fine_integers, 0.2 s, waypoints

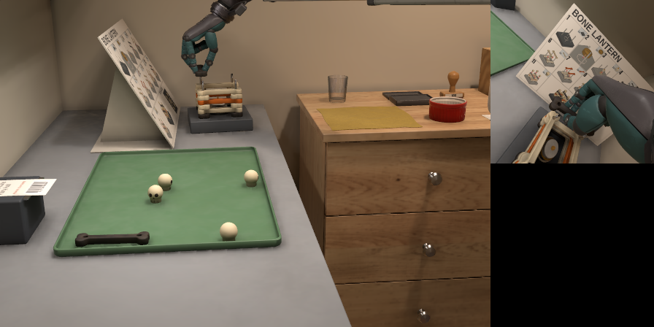R 844 -189 160, 1 1 -100, 85 53 2, 9, tips 15 35 122, 23 59 122, 6 59 123, -8 29 65, -17 31 56. Base. Camera 110 1231 431, 38 -87 -31, -92 -39 -2
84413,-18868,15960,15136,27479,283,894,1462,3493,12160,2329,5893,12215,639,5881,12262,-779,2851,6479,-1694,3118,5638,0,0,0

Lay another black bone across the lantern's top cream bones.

84794,-20993,15644,15195,27362,162,0,1511,4510,11785,2267,5503,12139,599,5307,12005,-787,2855,6377,-1660,3120,5677,12,-7,-1
